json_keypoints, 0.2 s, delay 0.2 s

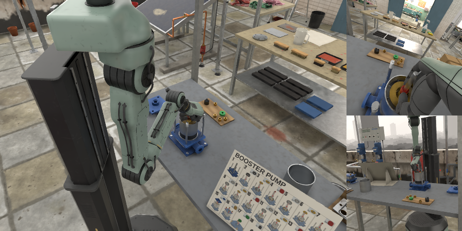R 262 391 172, -15 22 -96, 89 45 -4, 8, tips 22 36 129, 24 74 131, 8 53 78, -13 51 70. Base. Camera 238 -606 1049, -5 76 -65, 100 6 0
{"arm": {"points": [279.9, 364.7, 287.8, 249.1, 384.5, 172.7, 274.5, 397.2, 171.6], "thumb": [22.2, 36.1, 129.0], "index": [23.9, 74.1, 130.8], "middle": [8.4, 53.3, 78.4], "ring": [-13.3, 50.9, 69.8]}, "base": [0.0, 0.0, 0.000]}

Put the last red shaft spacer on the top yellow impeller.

{"arm": {"points": [279.9, 364.9, 288.1, 246.2, 383.2, 173.0, 277.6, 398.9, 171.7], "thumb": [22.2, 32.1, 129.0], "index": [22.9, 80.1, 130.9], "middle": [8.4, 53.3, 85.4], "ring": [-13.3, 49.9, 75.8]}, "base": [0.2, 0.0, 0.000]}
